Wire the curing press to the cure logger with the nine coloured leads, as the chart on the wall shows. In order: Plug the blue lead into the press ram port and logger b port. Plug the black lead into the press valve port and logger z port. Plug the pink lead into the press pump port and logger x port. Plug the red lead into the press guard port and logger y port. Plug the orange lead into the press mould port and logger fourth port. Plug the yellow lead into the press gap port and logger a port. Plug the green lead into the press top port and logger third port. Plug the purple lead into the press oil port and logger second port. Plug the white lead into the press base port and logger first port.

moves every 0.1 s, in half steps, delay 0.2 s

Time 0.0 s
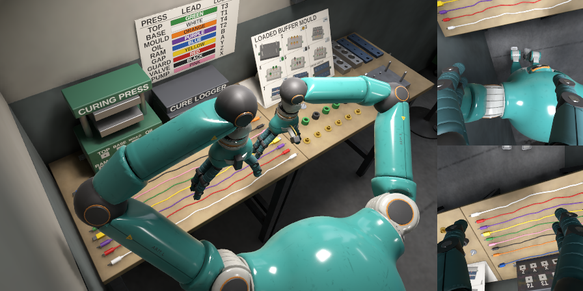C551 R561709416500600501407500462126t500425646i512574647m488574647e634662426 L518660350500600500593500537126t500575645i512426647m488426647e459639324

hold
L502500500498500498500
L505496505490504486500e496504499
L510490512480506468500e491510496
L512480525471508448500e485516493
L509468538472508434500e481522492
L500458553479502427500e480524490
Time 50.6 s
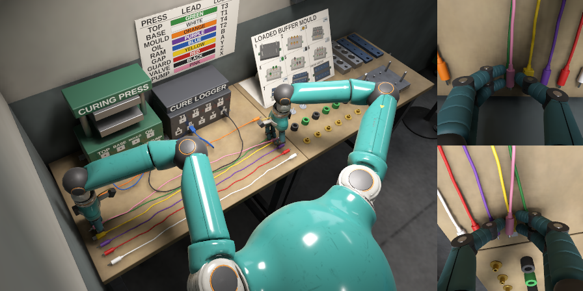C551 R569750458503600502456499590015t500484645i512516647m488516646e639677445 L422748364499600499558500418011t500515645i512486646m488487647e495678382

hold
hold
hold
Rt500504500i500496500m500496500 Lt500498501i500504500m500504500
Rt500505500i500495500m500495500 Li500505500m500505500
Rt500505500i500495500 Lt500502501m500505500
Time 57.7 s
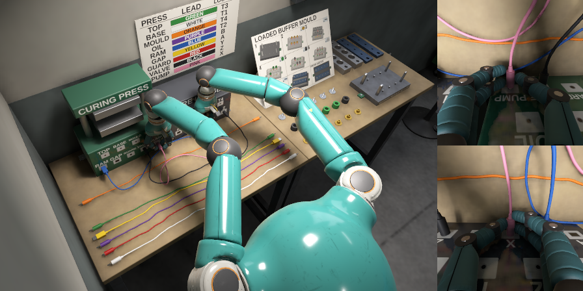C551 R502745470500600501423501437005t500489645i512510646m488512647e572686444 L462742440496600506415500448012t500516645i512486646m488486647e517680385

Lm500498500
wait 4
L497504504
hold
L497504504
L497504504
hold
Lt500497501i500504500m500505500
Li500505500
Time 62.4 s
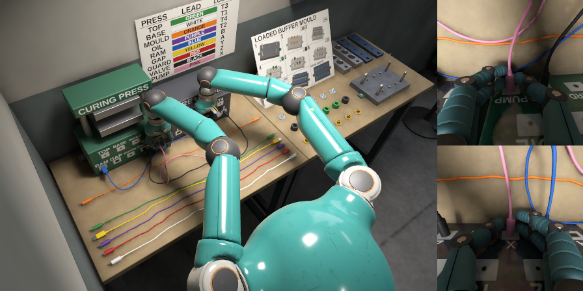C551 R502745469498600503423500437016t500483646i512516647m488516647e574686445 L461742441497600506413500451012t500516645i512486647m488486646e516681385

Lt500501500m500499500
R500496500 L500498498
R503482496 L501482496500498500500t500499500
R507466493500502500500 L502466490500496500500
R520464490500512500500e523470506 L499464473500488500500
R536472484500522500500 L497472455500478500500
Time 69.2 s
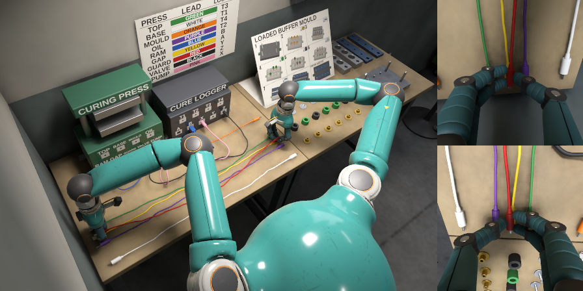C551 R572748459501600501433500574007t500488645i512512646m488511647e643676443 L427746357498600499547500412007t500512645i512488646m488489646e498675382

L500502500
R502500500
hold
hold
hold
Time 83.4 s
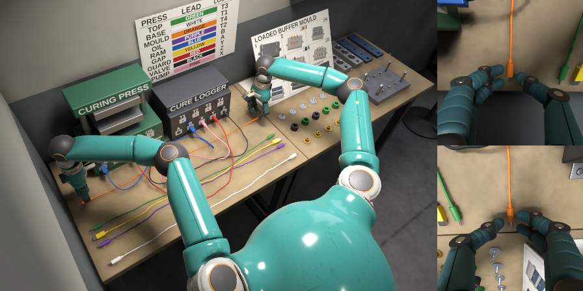C551 R554744488501600501442500582017t500482645i512517646m488517646e618679451 L407743386498600499557500418016t500517646i512483647m488484647e483681379

hold
R500516500 L498514500500498500500
R500530500 L496528499
R500532500 L496532499
R500524500 L498526500
R500522500 L500522500
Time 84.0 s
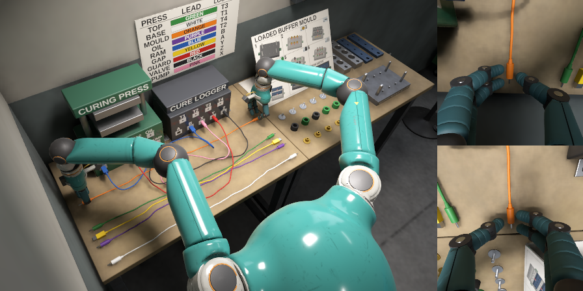C551 R554748488502600501442500582017t500482645i512517646m488517646e618681451 L407746386498600499558500419016t500517646i512483647m488484647e482683379

R500518500 L500518500e496502499
R500510500 L500510500
Rt500501500
R500506500498500498500t500507497i500494498m500495498 L502508500498498498500t500501500
Rt500514495i500489497m500490497 Lm500499500
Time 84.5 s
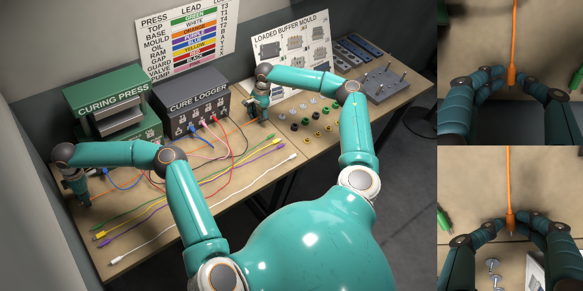C551 R554752488501600501442500582017t500482645i512517646m488517646e618683452 L406750386498600499558501419016t500517646i512484646m488484647e482684379

Rt500516493i500487496m500488496
Rt500509497i500493498m500493498
Rt500505499i500495499m500495499 Lt500496500i500503501m500503500
R502502500t500506498 L500504498t500495500i500504501m500504500
Rt500507497i500494498m500494498 L500502500t500495500
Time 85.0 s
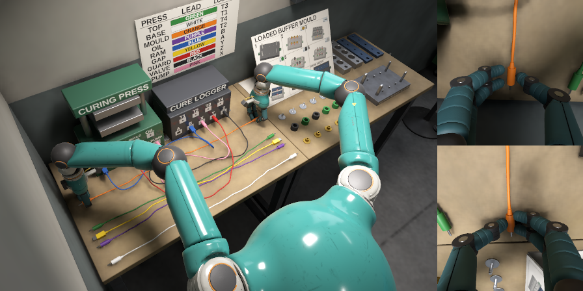C551 R554753488502600501442500582007t500488643i512512645m488513645e617683452 L406750386498600499559500419016t500517645i512484646m488484646e481684379

Rt500508497i500493498m500493498 Lt500495500i500505500m500505500
R502500500 L502500498t500500499i500506500m500501500
R502486500 L502486498498502500500t500497498i500503499m500502499
R500468500500498500500 L504468501498504500500t500492496i500505497m500505497
R494448497500490500500 L511448508500512502500t500487494i500507496m500508496
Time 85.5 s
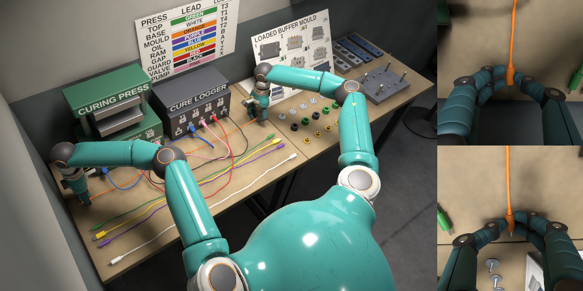C551 R554752488502600501442500582007t500488644i512512645m488513645e617683452 L407750386499600499559500419009t500513646i512487647m488487647e481684379

R487438491500480500500 L522440512500520500500t500487495m500508497
R482432486500472500500e491470494 L533432519500530500500i500508497
R478430486500466500500e487468493 L539428522500534500500t500489496m500508497
R478434486500462500500 L538430526500536500500m500509497
R476446485500462500500 L540440526500536500500i500509497
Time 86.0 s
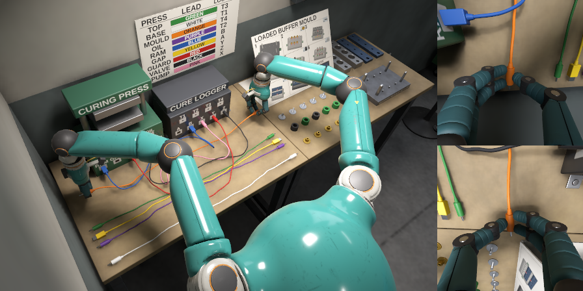C551 R552739486502600501432500573007t500488644i512512646m488512646e617678451 L411737388498600499546500411007t500512645i512488646m488488646e486677379

R474458485500462500500 L539454528500538500500
R474470487500462500500 L539466528500538500500
R476478487500464500500 L537478530500536498500
R474484487500462502500 L537486531500536498500
R474490487500462502500 L537494531500536500500e530488502
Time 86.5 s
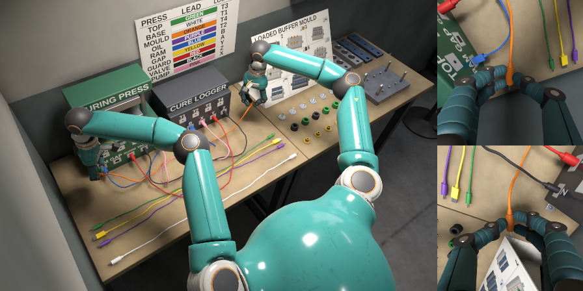C551 R545725482502600502409501542007t500488644i512512646m488512646e611673450 L423721396496600500510500401006t500512645i512488647m488488646e498668380

R474494489500464500500 L537498531500536500500
R474496487500464500500 L537500531500536500500
R476498487500462500500e482496499 L534502533500538500500
R476502489502462500500e482496499 L536502533502538500500
R474502489502464500500e482500499 L537502531502536498500
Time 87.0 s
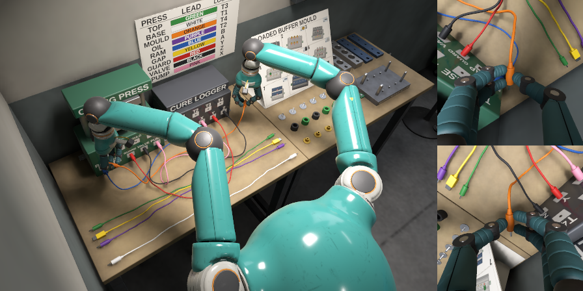C551 R538723479500600502400500509007t500488644i512512646m488512646e606673450 L433720405496600501476500403006t500512645i512488647m488488646e506667381

R474504487500464500500e482502499 L537504531500536498500
R474502489500462502500 L534502533500536500500
R476502489500462502500 L535504531500536500500
R476504489500464500500 L537502531500536500500
R475506491500466500500 L536504533500536500500
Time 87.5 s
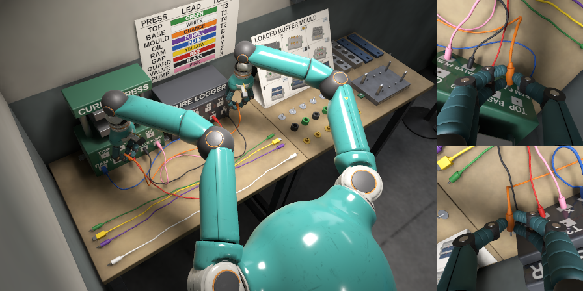C551 R531723476499600503403500478007t500488644i512512646m488512646e602673450 L441721413497600503448500415006t500512645i512488647m488488646e512667381

R474508495500470500500 L530508534500534500500
R475516501500474500500 L518518532502530500500
R476524510500478500500 L506526532502524500500
R481528515500484500500 L495530526500516500500
R487526516502490502500 L488528520500510500500
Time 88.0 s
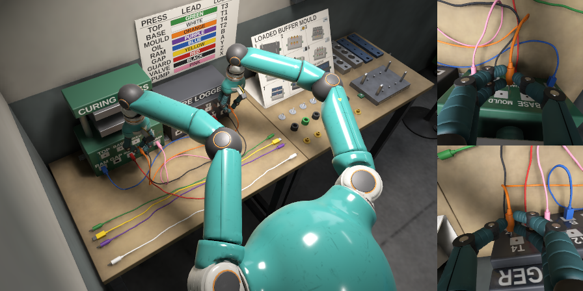C551 R525725475499600502414500450007t500488644i512512646m488512646e596675449 L450723421497600504424500436006t500512645i512488647m488488646e516668382

R494516511 L492516511
R497506504500498500500 L497504504
hold
hold
hold
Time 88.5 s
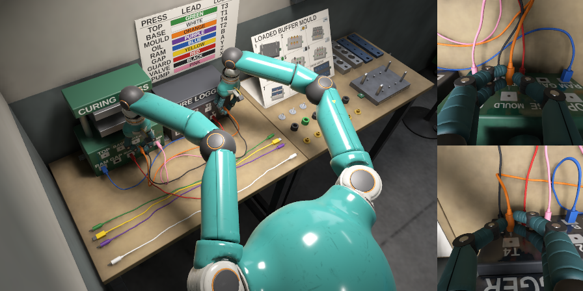C551 R522731478498600503418500442007t500488644i512512646m488512646e592678449 L448728426497600504418500442006t500512645i512488647m488488646e513671383

hold
R497500506500502500500t500511496i500491497m500491497 L497500506t500488494i500511495m500511495
R493500513500504500500t500517492i500486495m500487495 L492500511t500482491i500515493m500515493
R493500513t500518491i500486494m500486494 L490500510500500498500t500481491i500516493m500516493
R494500509t500518491i500485494m500485494 L492500509t500481490
R495498505 L497500507
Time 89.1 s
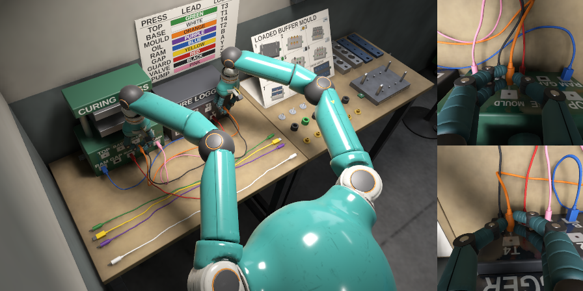C551 R521731479498600503418500443006t500488644i512512646m488512646e591678449 L447728427497600504418500442006t500511645i512488646m488488646e511672383

R497498506 L497500506
R497500506 L497500506
R497500507 L497500506
R497502506 L497500504
hold
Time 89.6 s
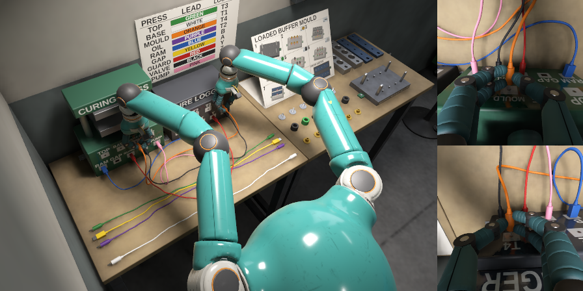C551 R520730480498600502418500443006t500489644i512511646m488511646e588679449 L446728429498600504418501442005t500511645i512488646m488488646e508672383

hold
R497502504 L497502504
R497502506 L495502505
R497502507 L495502507
R495502507 L495502507
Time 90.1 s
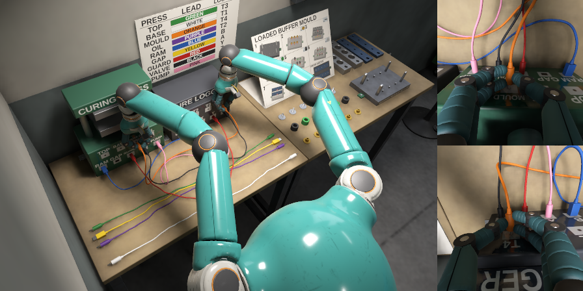C551 R520730481498600503418500443006t500489644i512511646m488511646e588679449 L446728429498600504418501442005t500511645i512488646m488488646e507672383

R495502507 L494502509
R495502507 L494500509
hold
R497504507
hold
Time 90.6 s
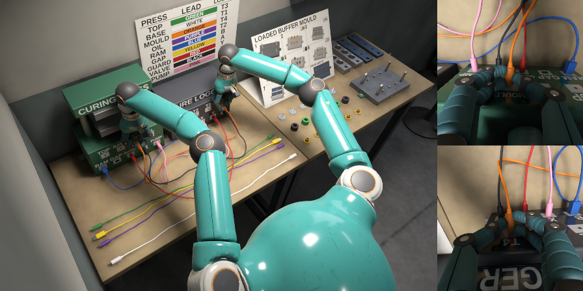C551 R519730482499600502418500443006t500489644i512511646m488511646e586679448 L445727430498600504418501442005t500511645i512488646m488488646e506673383

hold
R499504504t500514494i500489496m500489496 L498502502t500486494i500512495m500512495
R500504500t500505498i500496499m500496499 L500502500t500495498i500504498m500504498
Rt500499500i500501500m500501500 Lt500501500i500499500m500499500
Rt500498500i500502500m500502500 L500502500t500502500i500498500m500498500
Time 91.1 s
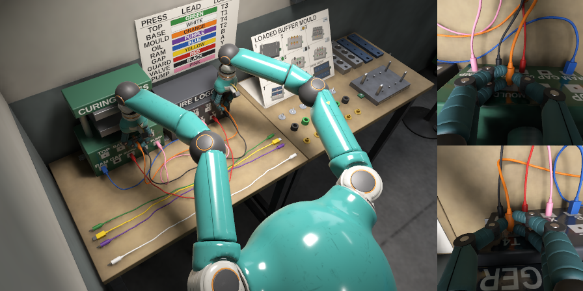C551 R519730482498600503418500443006t500488644i512511646m488512646e586679448 L445728430498600504418501442006t500511645i512488646m488488646e506673383

R502504498500494500500t500498500m500502500 L503502496500506500500t500503500i500497500m500497500
R505506497500488500500i500501500e508496502 L505504493500512500500
R505504493500484500500 L508504491500514500500e513490498
R505502493500484500500 L508502491500512500500e510492500
Rt500500499 L503498494500508500500e509494498
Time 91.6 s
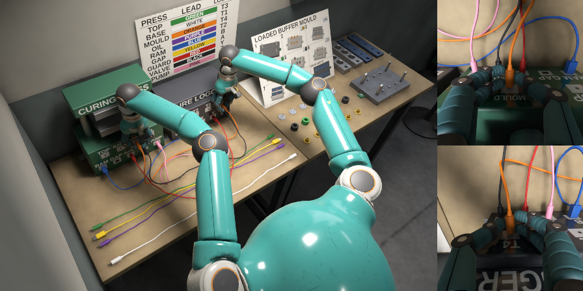C551 R520731481498600503421500439012t500485645i512514646m488514646e588679449 L446728429498600505415500447013t500515645i512485646m488485646e508672383

Lt500501500
hold
hold
Rt500501501i500496500m500497500 Lt500496500i500504500m500503500
Ri500495500m500496500 Li500505500m500504500
Lt500495500
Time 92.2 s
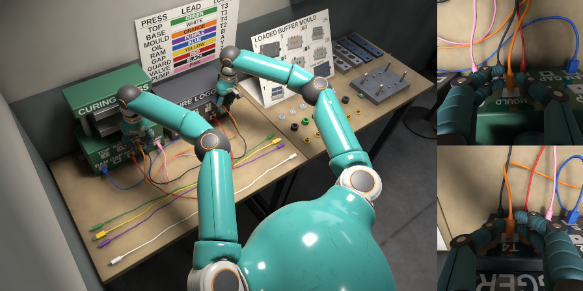C551 R520731481498600502424500434012t500485644i512514646m488514646e589678449 L447728428498600505413500451014t500516645i512484646m488485646e509671383

Rt500498501i500498500m500501500 Lt500501500i500505500m500504500
Rt500507497i500494497m500495497 Lt500496498i500503499m500503499
Rt500516493i500488495m500488495 Lt500486494i500510496m500510496
Rt500522489i500483492m500483493 Lt500477489i500516492m500516493
Lt500476488i500517492m500517492
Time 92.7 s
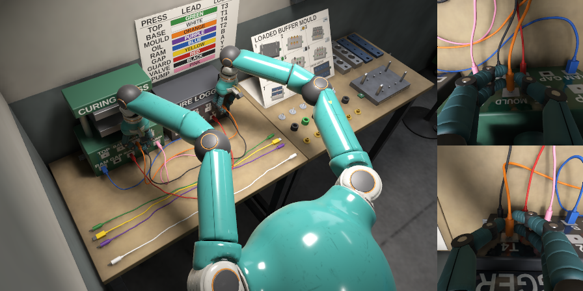C551 R520731480498600503424500434009t500485645i512510647m488512646e589678449 L447728428498600505413500451009t500514646i512489647m488488647e509671383

Ri500484492m500484493
R497500504t500520490m500484493 L500498500
R495498507
R494498511i500484492 L497498504
R491500515 L496498509
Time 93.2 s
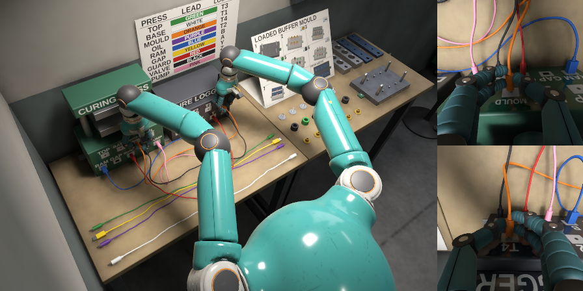C551 R520731481498600502424500434006t500487644i512509646m488510646e588678449 L447728428498600505413500451005t500511645i512489646m488489646e509671382

R489500516 L493500513
R489500516 L491500517
L488500518
L488500520
hold
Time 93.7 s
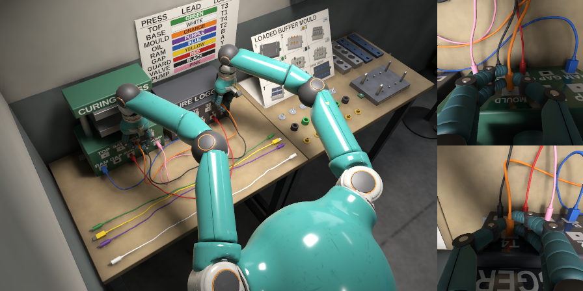C551 R519731482499600502425500434006t500487644i512509646m488510646e586679448 L446728428499600504413501451005t500511645i512489646m488488646e507672382

L491502517
hold
hold
R496500509 L496500509
R497500506 L499500506
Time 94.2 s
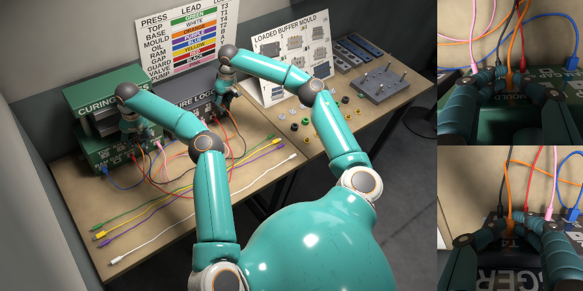C551 R519731482499600502425500434006t500487644i512509646m488510646e586679448 L445728429499600504413501451005t500511645i512489646m488488646e505672382

R500500502 L499500504
R502500500 L502500500
R502500498 L502500500
R502500498 L502500500
hold
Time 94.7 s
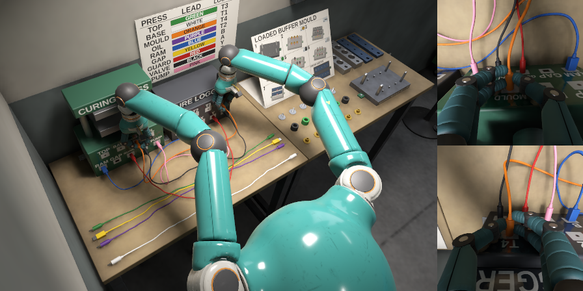C551 R519731482498600503424500435005t500487644i512509646m488511646e587679448 L445728429498600504413500451005t500511645i512489646m488488646e507672383

hold
R502500498t500518491i500486493m500486493 Lt500481490i500515493m500515493
Rt500509496i500495497m500494497 Lt500491495i500506496m500507497
Rt500498500i500505500m500504500 Lt500503500i500496500m500497500
Rt500494501i500508501m500507501 L502500498t500508500i500493500m500494500
Rt500493502i500509501m500507501 Lt500508501i500492501m500493501
Rt500494502i500506501 Lt500507501i500495501
Rt500498500i500503500m500502500 Lt500502500i500498500m500498500
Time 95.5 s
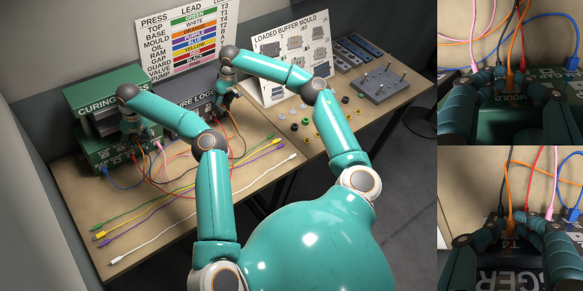C551 R520731481498600503424500435011t500485644i512513646m488514646e588679449 L446728429498600505413501451011t500514645i512487646m488486646e507672383

hold
R502490498i500499500 L500490498t500499500
R505472495 L503472494
R512462488500506500500 L503462484500492500500
R524468482500518500500 L502468468500482500500
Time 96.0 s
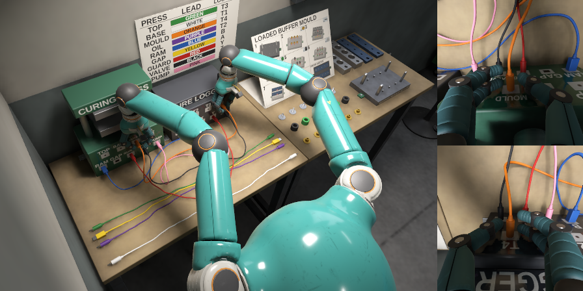C551 R520731481498600502424500435020t500481645i512519646m488518646e588678449 L446727429498600505413501451020t500520645i512482646m488482646e508671382

R535480478500528500500 L501478453500474500500
R541486475500534500500 L497486442500466500500
R541494475500538500500 L493494440500464502500
R541500479500538500500e548490503 L489502441500462502500
R538506483498538500500e545490500 L484506444500462500500
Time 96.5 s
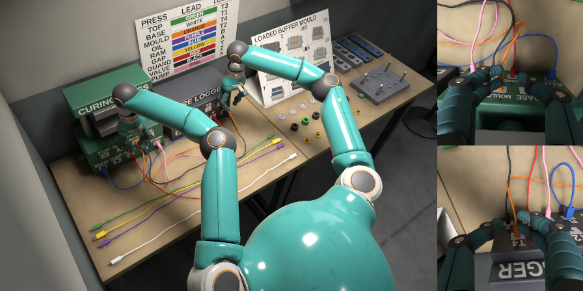C551 R527723476498600503414500449020t500481645i512518647m488518646e597674449 L446720419497600505423501436020t500519646i512482646m488482646e513667381

R538508485498538502500 L482508446500464500500
R537512487500538500500 L482510448500464500500
R537512489500538500500 L482510448500464500500e498498500
R535512488500538500500 L482512448498462500500e494496499
R535510488500538500500 L482512448498462500500
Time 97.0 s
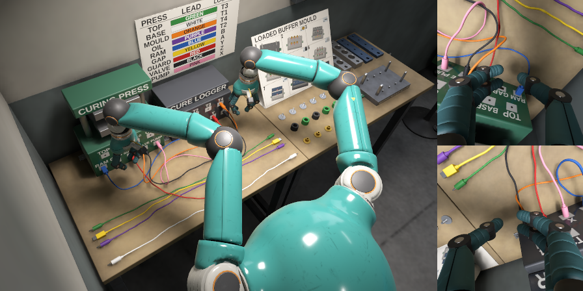C551 R537725471498600504402499483020t500481645i512518647m488518646e610673450 L442722404496600505449502414020t500519646i512482646m488482646e516666381

R535512488498538500500 L481512450500464502500
R535510488498538502500 L483510450500464502500
R535512486500538500500 L483510450500462500500
R535510486500538500500 L482510448500462500500
R535512488500536500500 L482512448500464500500
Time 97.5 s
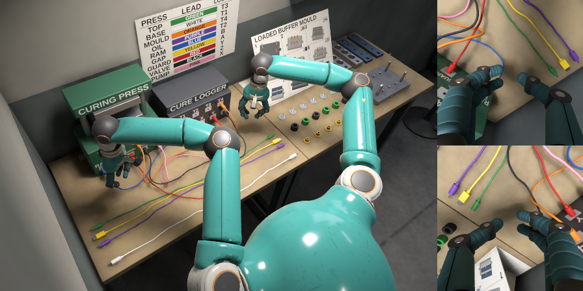C551 R546728468499600504402498518020t500481645i512518647m488518646e620673449 L437725390495600503482502402020t500519646i512482646m488482646e515666381

R535512488500536500500 L482512448500464500500
R535514488500536500500 L481512450500464500500
R535514488500536500500e534494490 L481514450500464502500e480502498
R533516488500534500500 L483516452500466502500e480500498
R531518488500530502500 L486520455500470500500
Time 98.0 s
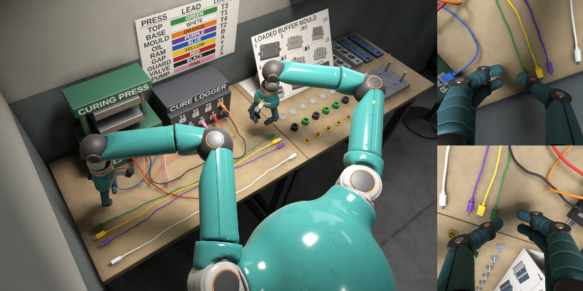C551 R556731465500600505413497550020t500481645i512518647m488518646e629673447 L432728376495600502516503401020t500519646i512482646m488482646e510668382

R533526488500528502500 L488526457500470500500
R531530488500528500500 L489530463500472500500
R531532488498526500500 L490534466500476500500
R529534487500524500500 L492538468500478500500
R527532489500520500500 L493536472500480500500
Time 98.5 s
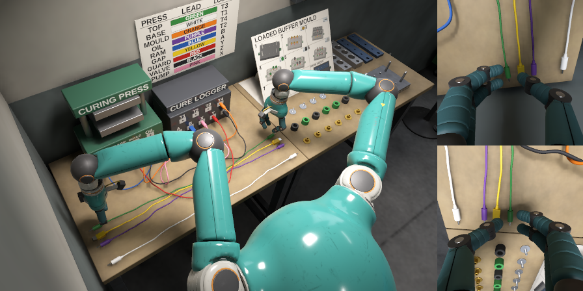C551 R565737461500600505431497573020t500481645i512518647m488518646e638674445 L428734365494600501544503410020t500519646i512482646m488482646e504670382

R520528492500516500500 L494528478500484500500
R513518494500510500500 L497518485500490502500
R507508497500504500500
L500502500500498500500
hold
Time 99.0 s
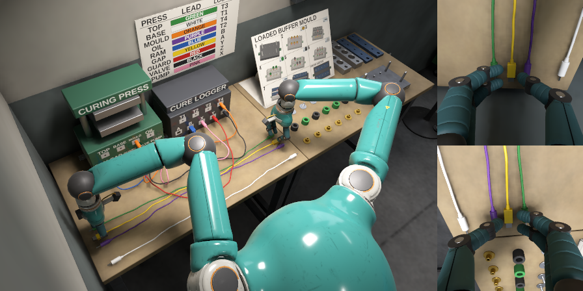C551 R571745458500600505444496583020t500481645i512518647m488518646e643676443 L426742358494600500558503419020t500519646i512482646m488482646e500674382

L500500500
R496508501 L500506502
R493520503 L501516504
R493526503500502500500 L501524506
R496524501 L501524504
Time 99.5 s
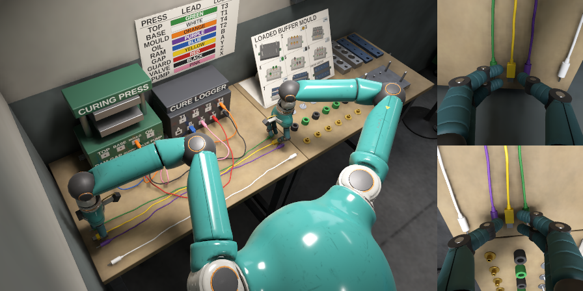C551 R571745458500600504445497583020t500481645i512518647m488518646e643676443 L426743358494600500559504419020t500519646i512482646m488482646e500675382

R498518500 L502520502
R500512498 L500516500
R501508496i500501500 L500512500e498500500
R501508496 L500510498
R502508498 L502508498
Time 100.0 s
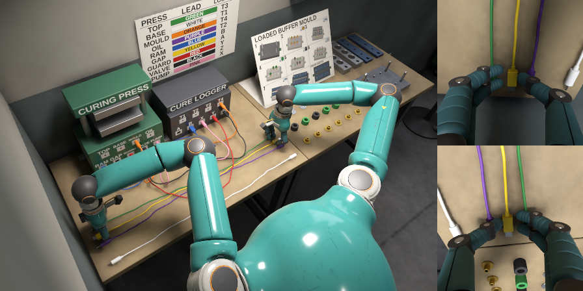C551 R570751458500600504445497584019t500481645i512517646m488518646e641678444 L427748359494600500559503419020t500519646i512482646m488482646e500678383

R502510500 L502510498
R500508500 L500508500m500499501
R500508502t500500501 Lm500498501
R500508502t500499501
hold
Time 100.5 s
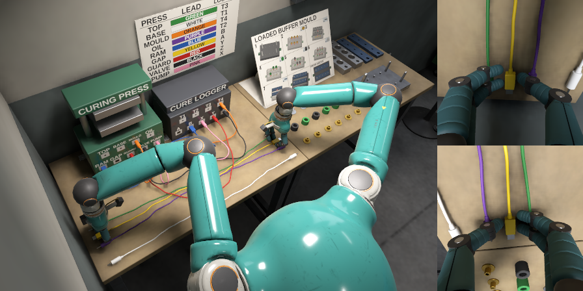C551 R570752458500600504445496584019t500482644i512518646m488518646e642678444 L427750358494600500559504419019t500519645i512482646m488483646e500678383

Rt500499501 Lm500497501
Rt500503501i500495500m500496500 Lt500495500i500504500m500503500
hold
Rt500503501m500496500 Li500504500m500504500
Rt500504500i500495500m500495500 Lt500495500i500504500m500504500
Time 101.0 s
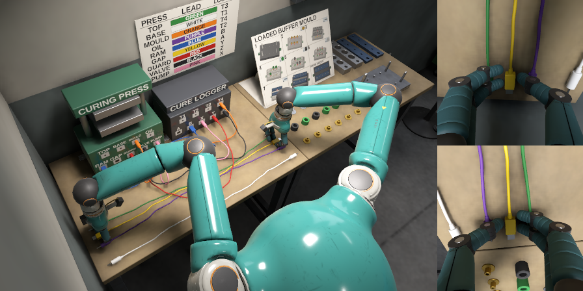C551 R570752458500600504445497584017t500482645i512516647m488516646e642678444 L427750358494600500559503419017t500518645i512483646m488484646e500678383

Rt500505500i500495500 Lt500499500i500504500m500499500
Rt500499500i500495500m500501500 Li500504500
Rt500504499i500498499m500497499 Li500504500
Rt500512495i500493496m500492496 Li500505500
Rt500519491i500489494m500486494 Li500505500
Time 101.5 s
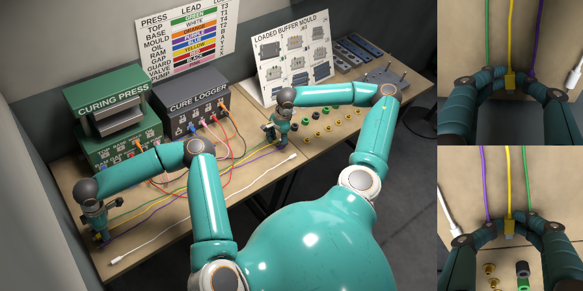C551 R570752457501600504445497584012t500483646i512512647m488513647e641678444 L427750358494600500559503419012t500516646i512488646m488485647e499678383

Rt500519491i500488494 Li500501500
Rt500518492m500487494 Lt500492497i500505498m500505499
Ri500488495 Lt500484493i500509495m500511496
Rm500487495 Lt500480490i500514493m500514494
Lt500481491
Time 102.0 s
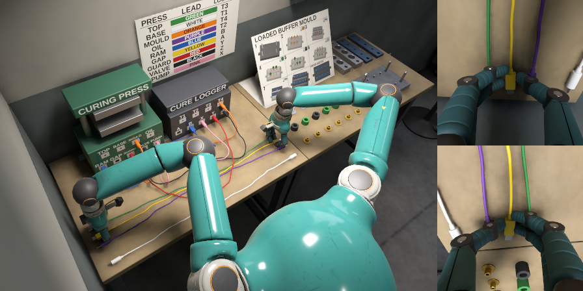C551 R570752458500600504445497584008t500486644i512509645m488512646e641678444 L427750358494600500559503419011t500516646i512490647m488485646e499678383

R500498502 L500496502i500514494m500513495
R498480502 L500480502
R487464502500494500500 L500464508500506500500
R470456498500484500500 L501458516500516500500
R452458495500474500500e463482511 L503460529500524500500
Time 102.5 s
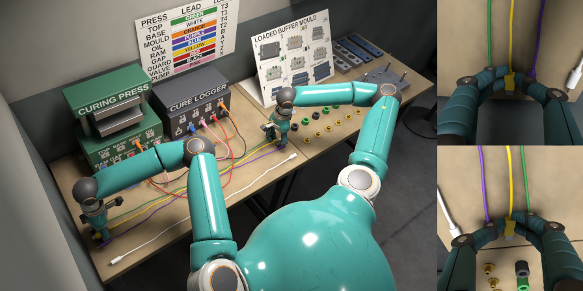C551 R570751458501600504445497584008t500486644i512510646m488512646e642678444 L427749359494600500559503419007t500513644i512491646m488486646e500678383

R440460493500466500500 L503462537500530500500
R434460493502462500500 L504466542500534500500
R432462493502462500500 L504468542500536500500
R429466490500462500500 L504472542500538500500
R429472488500462500500 L506476542500538500500e511482496
